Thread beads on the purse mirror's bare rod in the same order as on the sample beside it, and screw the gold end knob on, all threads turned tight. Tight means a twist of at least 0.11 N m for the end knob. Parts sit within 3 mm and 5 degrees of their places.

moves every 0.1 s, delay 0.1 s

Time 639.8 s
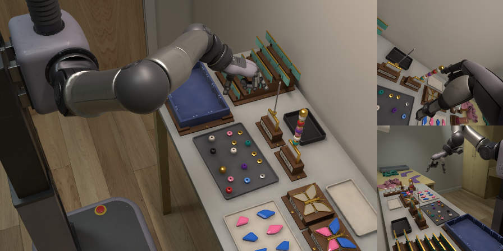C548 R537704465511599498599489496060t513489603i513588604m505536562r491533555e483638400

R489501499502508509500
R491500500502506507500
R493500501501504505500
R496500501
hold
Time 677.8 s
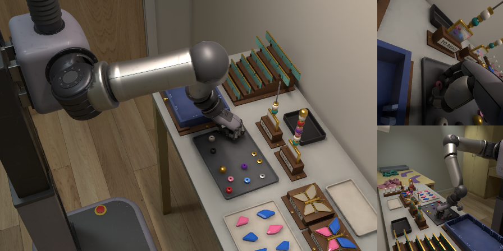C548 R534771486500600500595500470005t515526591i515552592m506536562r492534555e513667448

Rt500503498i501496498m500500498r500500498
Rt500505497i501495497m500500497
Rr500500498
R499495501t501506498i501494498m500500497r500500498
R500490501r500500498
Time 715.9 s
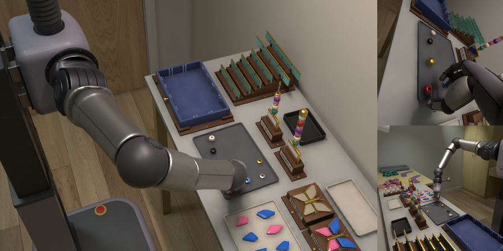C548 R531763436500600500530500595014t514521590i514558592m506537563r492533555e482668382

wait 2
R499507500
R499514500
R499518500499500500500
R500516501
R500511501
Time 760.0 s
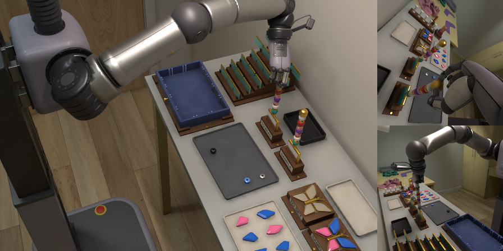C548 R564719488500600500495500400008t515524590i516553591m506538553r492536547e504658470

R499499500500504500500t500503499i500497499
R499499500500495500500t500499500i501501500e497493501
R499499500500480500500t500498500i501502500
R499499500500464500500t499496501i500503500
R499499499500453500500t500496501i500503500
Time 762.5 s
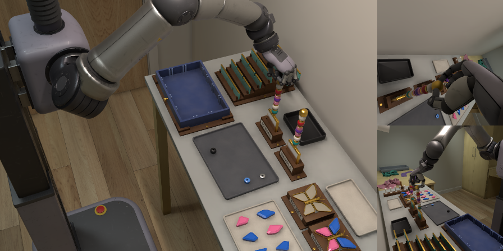C548 R564719488500600500572500430008t514524590i515553591m506537556r492534551e496637458

R497499501500556500500m500500498r500500498
R497499501500546500500t502509496i502491496
R497499501500531500500t500503499i500497499m500500501r500501500
R498499501500517500500t500499500i500501500m500500501r500500501
R499499500500496500500t500498500i500502500e497496502
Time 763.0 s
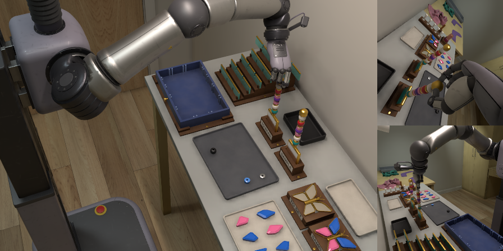C548 R564719488500600500507500400008t514524591i515553591m506537555r492534549e502653469

R499499500500477500500t500496501i500503500
R499499499500458500500t500496501i500503500
R499499499500446500500t499498500i499502500
R499499499500439500500t500500499i499502500m500500502r500500502
R499499500500437500500m500500504r500500503e487465465
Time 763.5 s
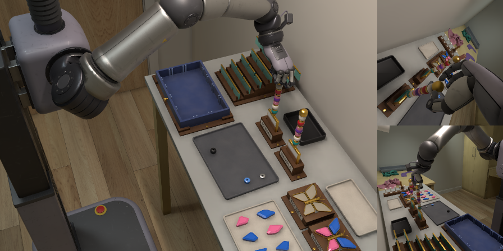C548 R564719488500600500553500415015t513520591i514557591m506537555r492534550e499644465

R499498501500436500500m500500505r500500504
R498499501500437500500m500500505r500500503
R498499501500445500500r500500502
R498499501501455500500t501504500i501496500r500500502
R499499501501470500500t501505500i501495500
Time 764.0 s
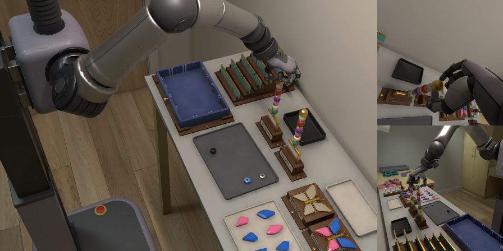C548 R564719487500600499600500492014t514520590i514558592m506537562r492534554e495633447

R500499501501481500500i501495500
R499499501500491500500t500501500i500497500
R499500501t500502499i501496498r500500499
Rt500507497i501492496m500500497r500500498
Rt501511495i502489494r500500497
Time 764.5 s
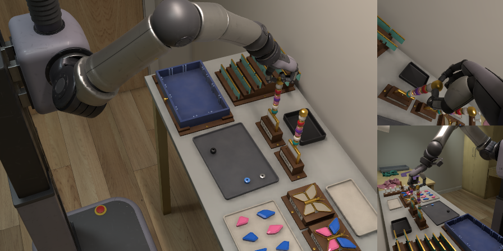C548 R564719488500600500599500515008t515524590i515553591m506537561r492534555e497634438

R499499501i502490495
R499499501500502500500t501512495i502488495m500500497r500500498
R499499501500509500500r500500498e496496513
R499499501500519500500m500500497r500500498
R499500501500534500500m500500497r500500498
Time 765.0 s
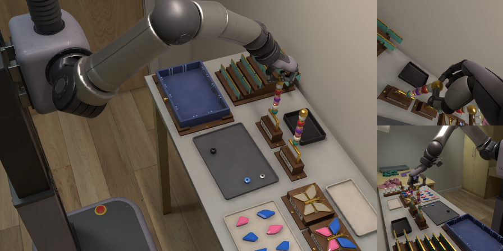C548 R564719488500600500600500509008t514525591i515553592m506537557r492534551e497634440

R498500501500546500500
R498500501499554499500m500500498r500500498
R498500501499556499500
R498500501499557500500
R498500501500557500500m500501499r500501499e510530536
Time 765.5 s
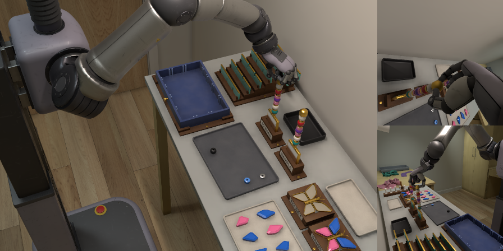C548 R564719488500600500580500440008t514525591i515553592m506537554r492534549e496635456

R498500501500556500500
R498500501500555500500
R498500501500548500500
R498500501500539500500t502509496i502491496r500501499
R498500501500527500500t501503499i501497499r500501500
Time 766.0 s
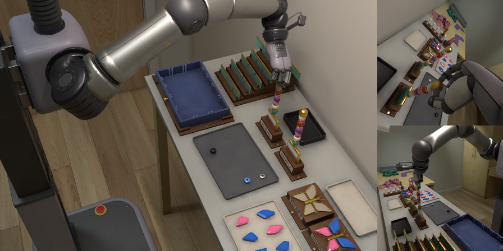C548 R564719488500600500505500400008t514525591i515553592m506538553r492535548e502654470

R499500500500515500500t500499500i500501500r500499500
R499500499500498500500t499498500i499502500r500499501
R500500499500480500500t499496500i499503500
R500499499500463500500t499496500i499503500e487462490
R499498499500452500500t500498500
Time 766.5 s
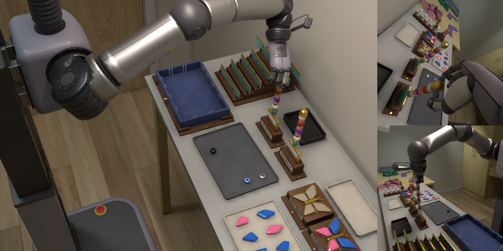C548 R564719488500600500506500400013t513521591i514556592m506538553r492534548e503656470

R499498499500447500500i500502500m500500501
R499498500500445500500m500499504r500500503
R499499500500444500500m500500505r500499505
R499499501500444500500m500500505r500499505e490473466
R498499501500444500500t501500500m500500505r500500504
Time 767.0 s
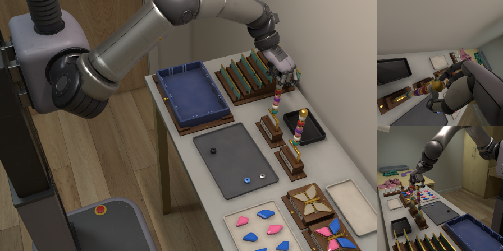C548 R564719488500600500583500444015t513520591i514558592m506538558r492533553e496636457

R498499501500445500500
R499499501501452500500m500499503
R499499501501461500500t500504500i500495500
R500499501500473500500t500505500e503501476
R499499501500483500500i501495500
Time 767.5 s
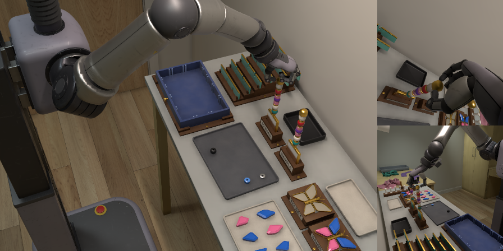C548 R564719488500600500600500506012t514522591i514556592m506536562r492534555e496633443

Ri501495500
R499500501500498500500t500502499i501496498
R499500500500508500500t500506496i501492495m500500498r500500498
R499500500500519500500t501511494i502489493m500500497
R499499501500535500500t501511495r500500497
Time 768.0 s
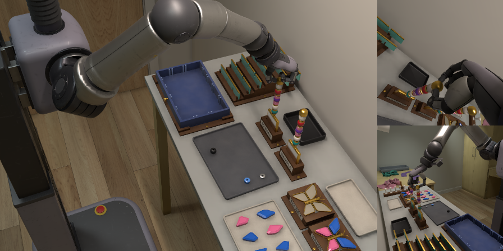C548 R564719487500600500599500511008t514524590i515553591m506536561r492534554e496633440

R498499501500547500500t501512495i502488494m500500497
R498499501500555499500r500500498
R498499501499557499500m500500497r500500498e502516544
R498499501499557500500
R498499502500557500500t502512495m500500497r500500498
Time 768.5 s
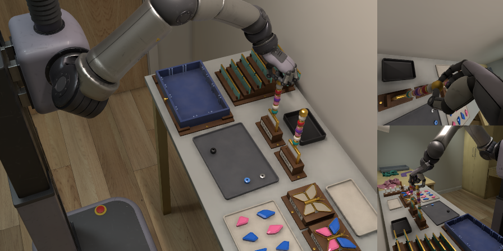C548 R564719487500600500580500440008t514524590i515553592m506536557r492534551e496635456

R498499502500557500500
R498499501500555500500m500500498r500501498
R497499501500548500500
R497499501500539500500
R498499501500524500500m500501499r499501499
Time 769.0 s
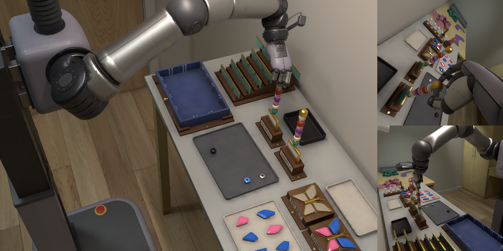C548 R564719488500600500511500401008t514524590i515553592m506536554r492535548e501651469

hold
R499499500500503500500
hold
hold
R499500500500503500500t501509496i502491496
R499500499500504500500t500503499i500497499
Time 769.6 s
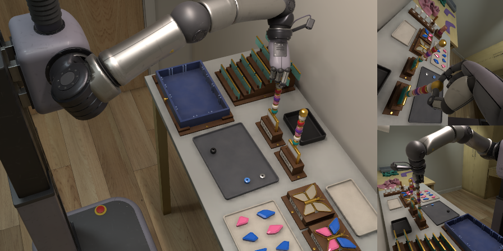C548 R564719488500600500495500400008t515524590i515553592m506537553r491536547e503658471

R499500499500493500500t500499500i500501500e496491502
R499500500500477500500t500498500i500502500
R499499500500460500500t500496500i500503500
R499498499500447500500t499496500i499503500
R499498499500440500500
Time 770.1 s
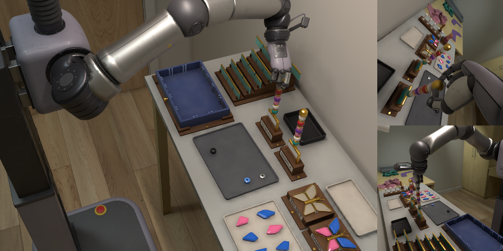C548 R564719488500600500516500401012t515522590i515555592m506537553r491536547e501651470

R499498500500438500500t500499500i500502500m500499504r500499503
R498499501500438500500m500499506r501498505
R498500501500439500500t500501500m500499506r501498505e491475461
R498500501500446500500m500500505r500499505
R498500501501456500500t500504500i500495500m500500504r500500504
